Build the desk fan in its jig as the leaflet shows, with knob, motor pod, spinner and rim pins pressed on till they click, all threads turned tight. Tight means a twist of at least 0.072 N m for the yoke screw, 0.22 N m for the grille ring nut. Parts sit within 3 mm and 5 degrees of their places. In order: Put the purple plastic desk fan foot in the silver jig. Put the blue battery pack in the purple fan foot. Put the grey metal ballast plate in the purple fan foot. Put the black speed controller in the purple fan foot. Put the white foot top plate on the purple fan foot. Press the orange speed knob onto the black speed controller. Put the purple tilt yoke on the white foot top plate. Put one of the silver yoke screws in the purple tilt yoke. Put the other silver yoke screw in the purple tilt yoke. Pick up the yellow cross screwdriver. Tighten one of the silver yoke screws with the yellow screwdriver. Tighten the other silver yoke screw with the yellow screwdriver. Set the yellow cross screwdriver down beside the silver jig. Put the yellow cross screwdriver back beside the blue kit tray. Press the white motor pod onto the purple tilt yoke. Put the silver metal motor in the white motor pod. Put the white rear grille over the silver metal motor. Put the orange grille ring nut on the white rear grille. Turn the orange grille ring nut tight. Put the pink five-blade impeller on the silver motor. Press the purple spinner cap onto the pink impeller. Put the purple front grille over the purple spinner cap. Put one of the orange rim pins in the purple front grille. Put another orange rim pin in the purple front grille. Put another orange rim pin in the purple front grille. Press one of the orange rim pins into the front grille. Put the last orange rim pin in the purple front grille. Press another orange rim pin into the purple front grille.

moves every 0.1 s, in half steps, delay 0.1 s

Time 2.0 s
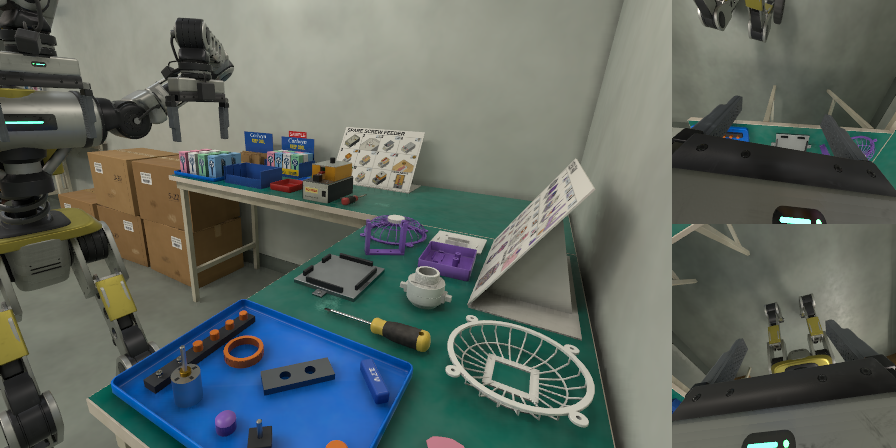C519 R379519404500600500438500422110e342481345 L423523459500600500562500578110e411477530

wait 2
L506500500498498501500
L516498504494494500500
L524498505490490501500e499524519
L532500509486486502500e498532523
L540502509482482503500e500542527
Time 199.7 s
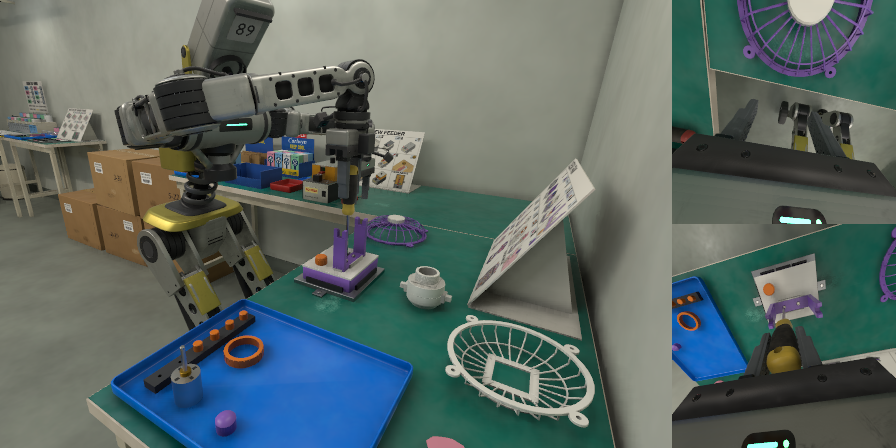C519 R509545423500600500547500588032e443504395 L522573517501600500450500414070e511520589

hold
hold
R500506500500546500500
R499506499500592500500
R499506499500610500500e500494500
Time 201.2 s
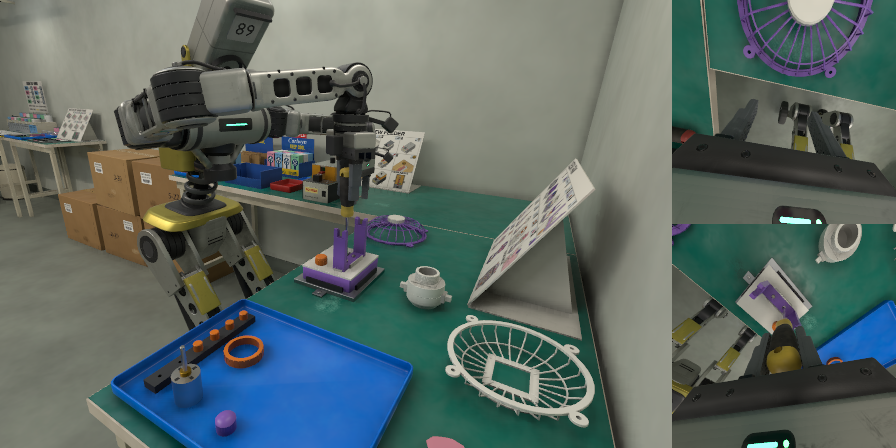C519 R509546423501600499530499405032e443501395 L521573518501600500450500414070e511520589

R500506500501612501500e499492501
R500506500503612500500
R499506501503612500500
R500506500501612501500e499494501
R501506501501614501500
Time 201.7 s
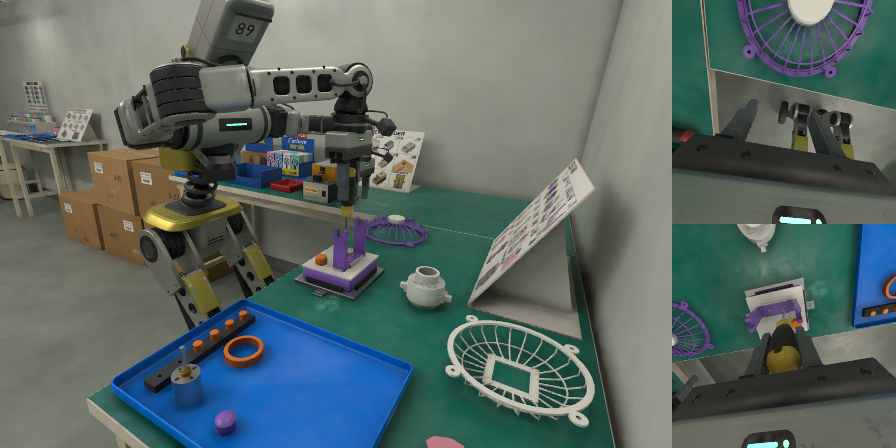C519 R509546423501600499435500424032e442499396 L521573518501600500450500414070e511520589

R501506501501614501500
R500506500503612500500e499490501
R500506500501612499500
R500506500500612500500
R501506501501612501500e501490504
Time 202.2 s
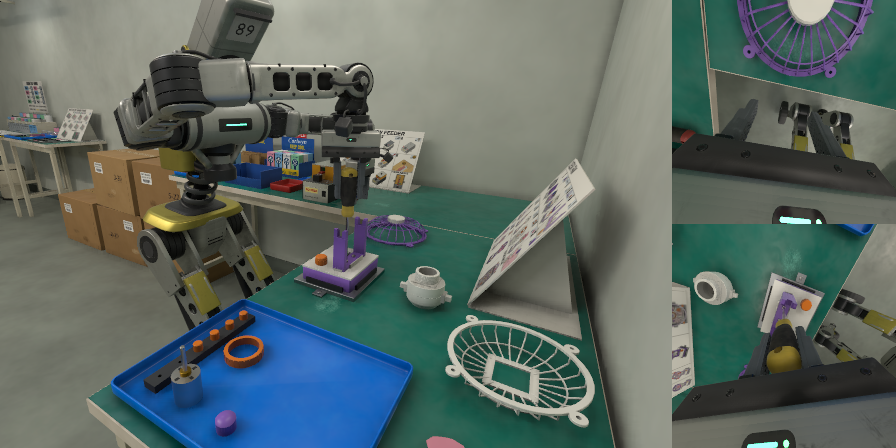C519 R509546423501600499401501516032e442496396 L521573518501600500450500414070e511520589

R500504500501604501500
R500498500500568500500
R500490500500520500500
R500490500500460500500
R499494501500414500500
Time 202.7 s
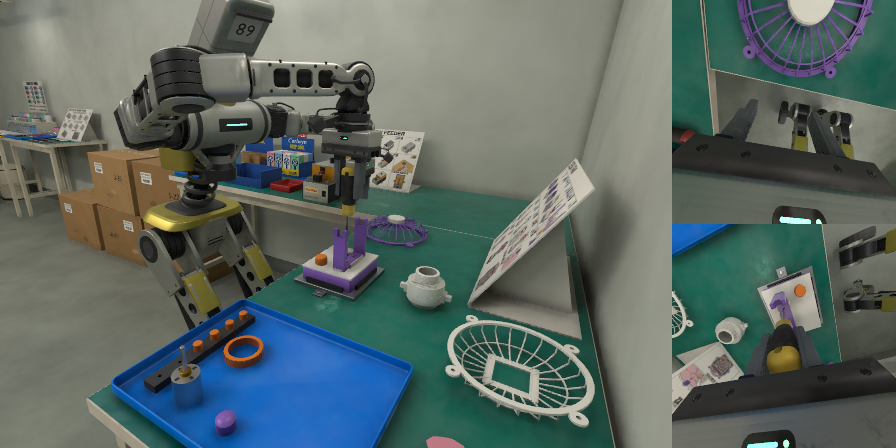C519 R509544423500600500413501550032e442495397 L522573518501600500450500414070e511520589

R499500501500394500500e500508497
R500500500500390500500
R500500500500390500500
R499500499500390500500e500508497
R499498499500390500500
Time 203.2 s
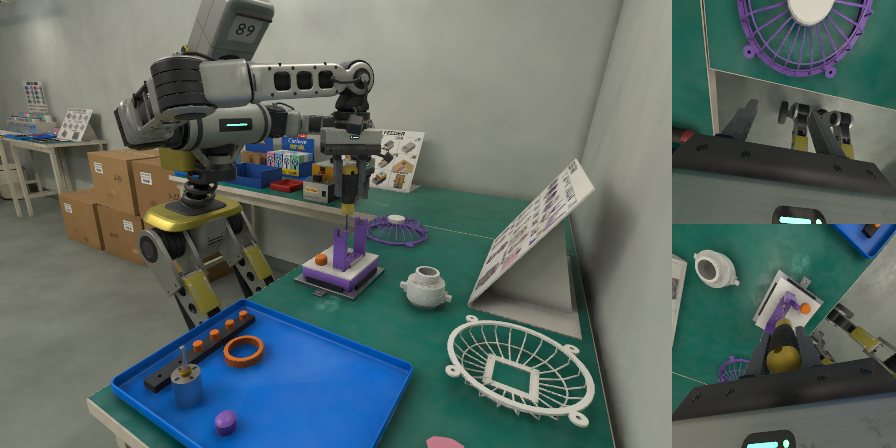C519 R509545423500600500411500454032e442497396 L522573517501600500450500414070e511520589

R499498501500390500500
R500500500500390500500e503506500
R500502500499390499500
R500500500499390499500
R499500499499388501500
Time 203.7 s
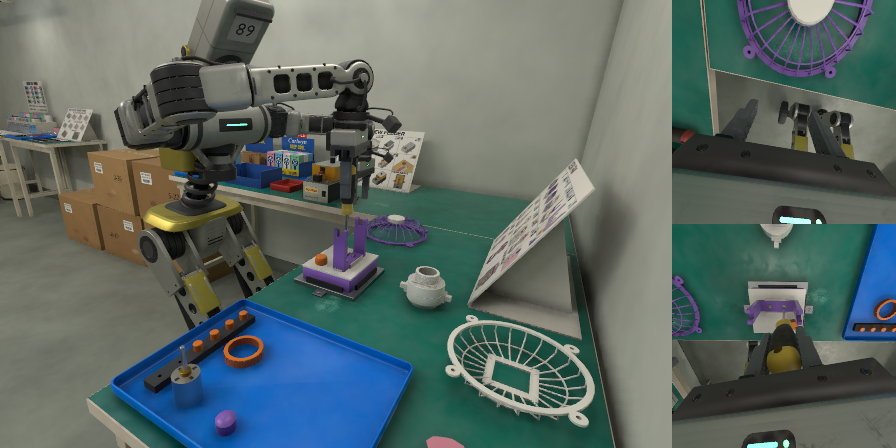C519 R509545423501600500492500400032e443500396 L522573517501600500450500414070e511520589

R499500499499388501500e500502500
R500500500500390500500
R500498500500390500500
R501500499500390500500
R501500499499390499500e499502499
